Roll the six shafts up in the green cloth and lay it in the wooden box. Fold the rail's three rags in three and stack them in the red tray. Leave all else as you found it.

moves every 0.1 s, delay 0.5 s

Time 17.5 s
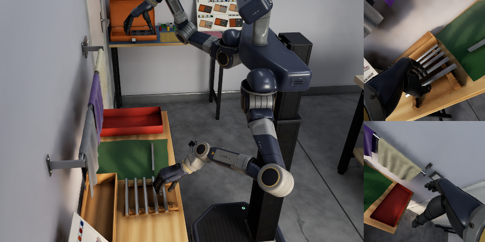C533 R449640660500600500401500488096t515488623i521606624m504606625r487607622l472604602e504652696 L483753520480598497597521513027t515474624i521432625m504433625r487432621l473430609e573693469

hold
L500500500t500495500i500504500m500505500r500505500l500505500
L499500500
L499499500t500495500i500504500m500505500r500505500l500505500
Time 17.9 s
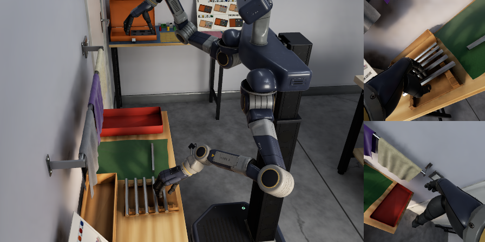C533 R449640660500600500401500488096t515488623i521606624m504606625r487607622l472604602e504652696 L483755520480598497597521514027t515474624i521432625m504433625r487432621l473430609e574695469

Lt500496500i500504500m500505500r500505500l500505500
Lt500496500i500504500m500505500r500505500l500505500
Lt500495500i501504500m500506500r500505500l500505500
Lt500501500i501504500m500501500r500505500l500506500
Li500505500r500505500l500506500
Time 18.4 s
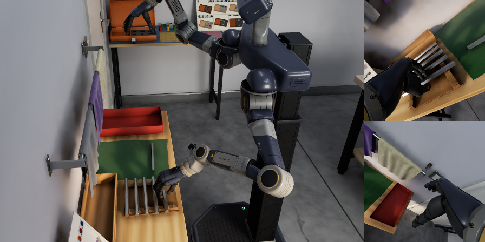C533 R449640660500600500401500488096t515488623i521606624m504606625r487607622l472604602e504652696 L482755520480598497597521514017t515469624i521436625m504438625r487437621l473435609e573695469

Lt500497499i500501500m500502499r500501500
Lt501488497i499502499m500504498r500502499
Lt501480494i499505497m501506497r501503499
L501498500t502477492i499509496m501507497
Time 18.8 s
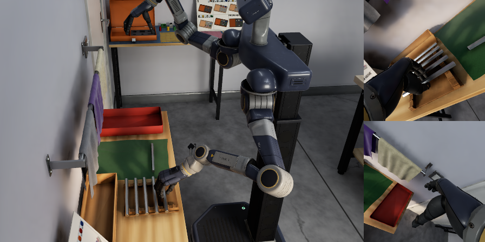C533 R450640660500600500401500488096t515488623i521606624m504606625r487607622l472604602e504652696 L482755520480598497597521513012t515468625i521441625m504441626r487443622l472442609e573695469

L501495500r501504498
L501491500r501505498
L500487501m500508497
L497484505t501480493i500510497r500503499
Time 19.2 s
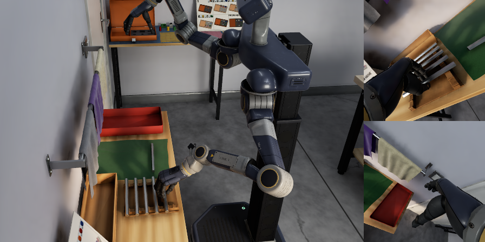C533 R449640660500600500401500488096t515488623i521606624m504606625r487607622l472604602e504652696 L482755520480598497597521513010t515467625i521442625m504442626r487443622l473446609e573695469

L494482511500501498500t500481493i500511496e477495496
L490483518500501496500e466498498
L488486524500501496500e461503504
L486492529500501497500e458509510
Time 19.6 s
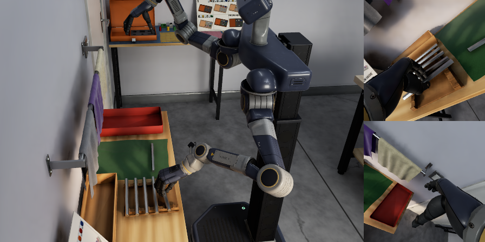C533 R449640660500600500401500488096t515488623i521606624m504606625r487607622l472604602e504652696 L482751520480598497597521514008t517465624i520441625m504443625r488446621l473446609e573693469

L485497533500502497500t498481493
L484499539500502496500
L482499543500502497500e450514528
L481500545501502497500e452510531
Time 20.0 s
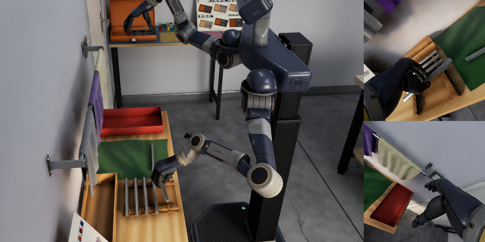C533 R449640660500600500401500488096t515488623i521606624m504606625r487607622l472604602e504652696 L478745527484599498598516512008t517465624i521441625m504443626r488446621l473446609e560693468

L482499545501502497500e455507534
L485499542500502497500e461504533
L488499538500501498500e467502531
L490501533500501498500e474500527
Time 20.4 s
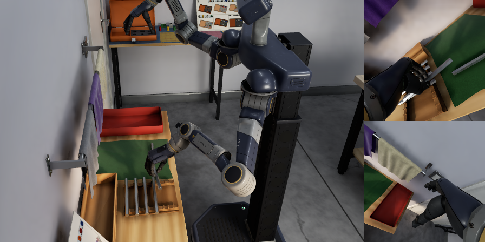C533 R449640660500600500401500488096t515488623i521606624m504606625r487607622l472604602e504652696 L470744544490599498599511510008t517465624i521441625m504443626r488446621l473446609e539699477

L491503529501501498500e479500525
L492507526501501498500e483501523
L493510525500502499500t497481493e486501523
L493511523500502499500e488501521
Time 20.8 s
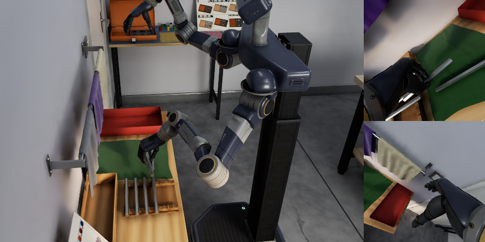C533 R449640660500600500401500488096t515488623i521606624m504606625r487607622l472604602e504652696 L462744562495600499600505507008t517465624i521441625m504443626r488446621l473446609e522701491

L495512520e491502519
L497511514501500499500
L498511509
L500510504
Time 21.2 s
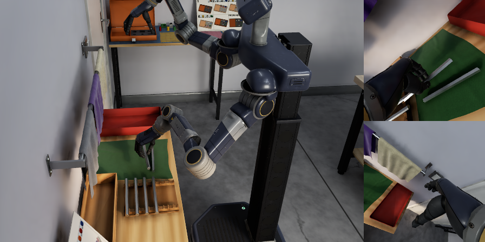C533 R449640660500600500401500488096t515488623i521606624m504606625r487607622l472604602e504652696 L458747574498600499600502505008t516465624i521441625m504443626r488446621l473446609e513701502

L501509500
L501509498
L501509499
L501507500
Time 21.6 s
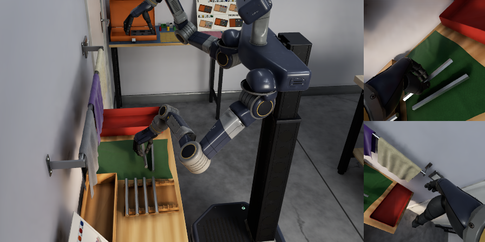C533 R449640660500600500401500488096t515488623i521606624m504606625r487607622l472604602e504652696 L456753581500600500600500505008t516465624i521441625m504443626r487446621l473446609e511702508

L501504499
L501502499
hold
hold
